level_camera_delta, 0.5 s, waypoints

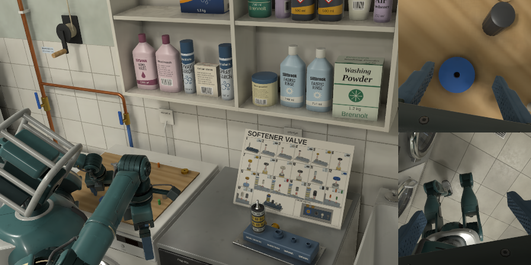R -196 747 911, 0 100 0, 20 0 -98, 110. L -471 1037 1580, 0 91 42, 100 0 0, 80. Base. Camera 1092, -4 45 89, 100 9 0

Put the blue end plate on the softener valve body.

R500500500 L492511502499498500500 B500500500
